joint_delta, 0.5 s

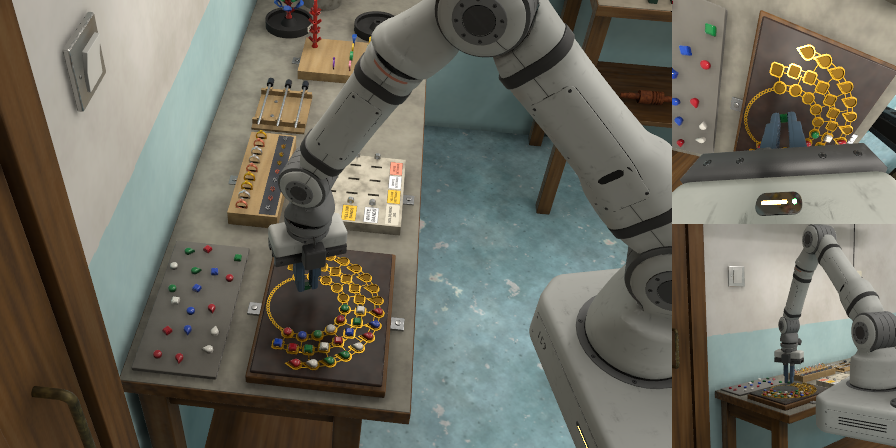R joints 29 40 114 0 26 53, 483 -238 59, 1 -1 -100, -99 -14 -1, 11. Torso joints 562. Base. Camera 597 565 995, -14 -70 -70, -99 16 3

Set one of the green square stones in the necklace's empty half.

R532454642494409707489 B500500500
